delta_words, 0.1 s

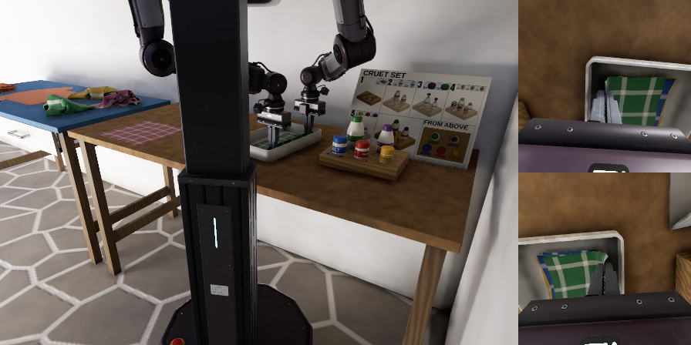R 185 389 1249, 0 100 0, 74 0 -67, 2. L 47 388 1098, -1 100 0, -74 -1 67, 2. Base. Camera 1232, 0 41 91, 100 1 0

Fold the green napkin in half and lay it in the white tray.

R right 0 tipaway 0 open 24 L right 0 tipaway 0 open 24 B500500500
